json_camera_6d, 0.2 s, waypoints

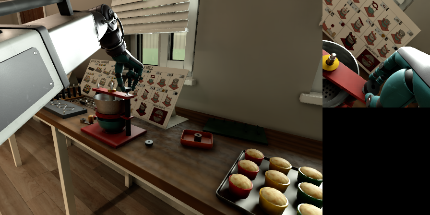R -122 -74 612, -4 95 31, 58 -23 78, 21, tips 14 27 122, 24 63 123, 6 62 123, -8 29 64, -17 31 57. Base. Camera 331, 4 -95 -30
{"arm": {"position": [-0.122, -0.074, 0.612], "rotation": [-0.813, -0.216, 0.540, 0.580, -0.232, 0.781], "gripper": 0.021, "thumb": [0.014, 0.027, 0.122], "index": [0.024, 0.063, 0.123], "middle": [0.006, 0.062, 0.123], "ring": [-0.008, 0.029, 0.064], "little": [-0.017, 0.031, 0.057]}, "base": [0.000, 0.000, 0.000]}

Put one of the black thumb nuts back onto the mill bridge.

{"arm": {"position": [-0.122, -0.068, 0.614], "rotation": [-0.814, -0.216, 0.540, 0.580, -0.232, 0.781], "gripper": 0.007, "thumb": [0.017, 0.043, 0.117], "index": [0.023, 0.054, 0.121], "middle": [0.006, 0.056, 0.120], "ring": [-0.008, 0.029, 0.064], "little": [-0.017, 0.031, 0.057]}, "base": [0.000, 0.000, 0.000]}
